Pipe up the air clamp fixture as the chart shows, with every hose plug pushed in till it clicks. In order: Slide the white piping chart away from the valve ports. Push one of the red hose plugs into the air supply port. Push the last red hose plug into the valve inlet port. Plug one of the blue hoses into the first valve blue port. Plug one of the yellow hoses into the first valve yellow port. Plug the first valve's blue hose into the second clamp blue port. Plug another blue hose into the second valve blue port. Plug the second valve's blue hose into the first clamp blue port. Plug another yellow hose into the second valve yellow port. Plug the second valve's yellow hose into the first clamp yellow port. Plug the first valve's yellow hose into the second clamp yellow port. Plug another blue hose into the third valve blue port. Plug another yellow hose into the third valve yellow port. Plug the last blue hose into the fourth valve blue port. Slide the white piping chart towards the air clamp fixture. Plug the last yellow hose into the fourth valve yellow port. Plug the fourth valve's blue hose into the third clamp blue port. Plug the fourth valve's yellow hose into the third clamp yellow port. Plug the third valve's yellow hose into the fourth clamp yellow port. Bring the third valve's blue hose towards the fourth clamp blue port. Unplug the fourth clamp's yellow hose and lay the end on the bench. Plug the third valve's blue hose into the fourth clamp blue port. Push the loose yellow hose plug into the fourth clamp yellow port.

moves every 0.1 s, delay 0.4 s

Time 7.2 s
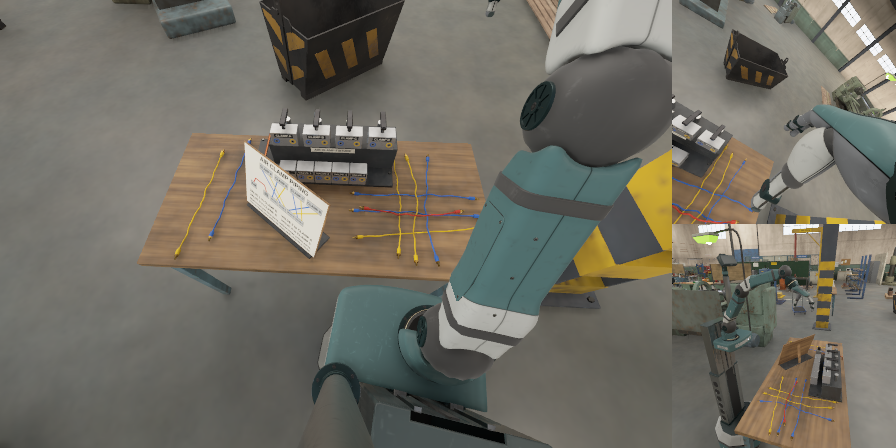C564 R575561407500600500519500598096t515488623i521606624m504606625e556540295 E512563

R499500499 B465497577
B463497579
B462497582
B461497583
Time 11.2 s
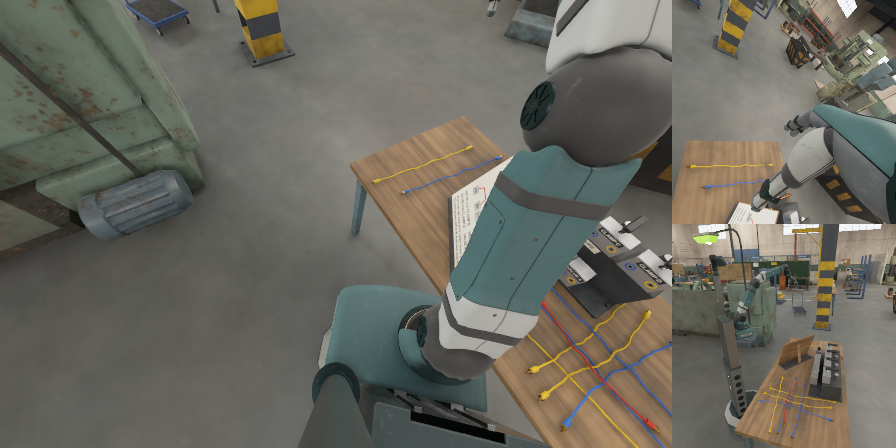C564 R575560407500600500519500598096t515488623i521606624m504606625e558540300 E512563

B546500500
B540500500
B532500500
B524500500
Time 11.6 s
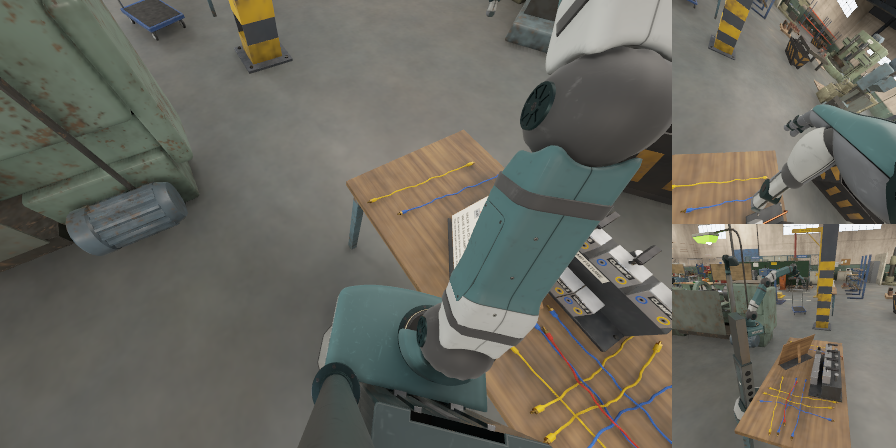C564 R575561407500600500519500598096t515488623i521606624m504606625e558540298 E512563

B517500499
B509500499
hold
hold
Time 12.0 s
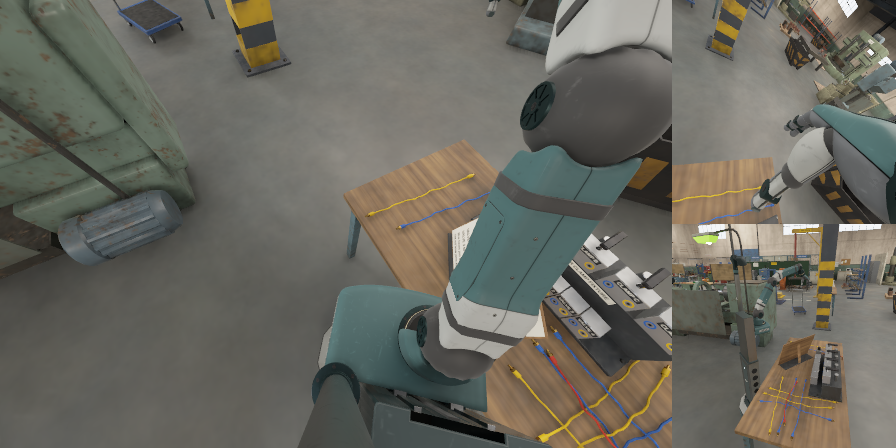C564 R575561407500600500519500598096t515488623i521606624m504606625e558540297 E512563

hold
hold
hold
hold
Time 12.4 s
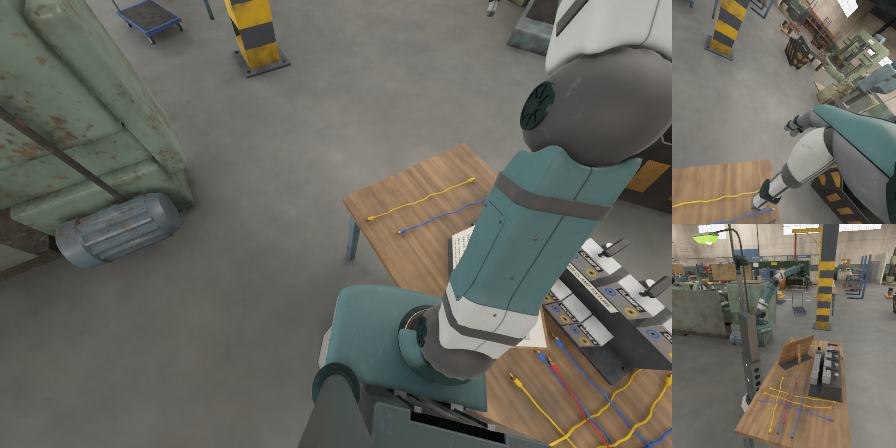C564 R575560407500600500519500598096t515488623i521606624m504606625e557540296 E512563

hold
E498500
E482500
E454500
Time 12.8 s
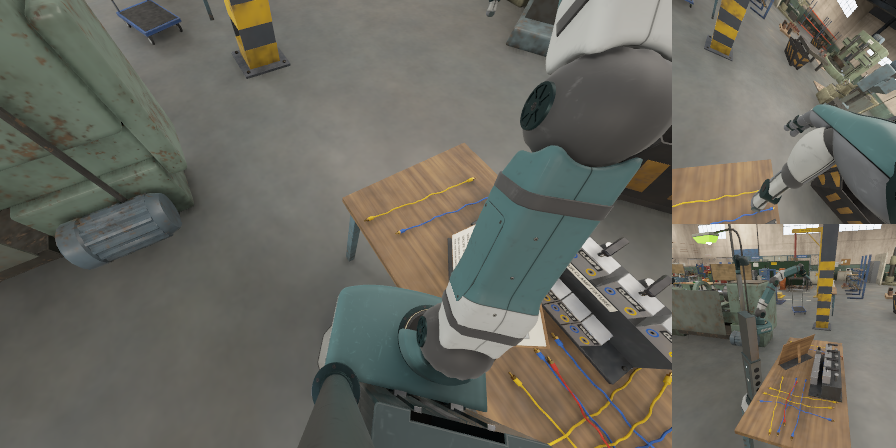C564 R575560407500600500519500598096t515488623i521606624m504606625e558540296 E512563

E420500
E388500
E365500
E354500
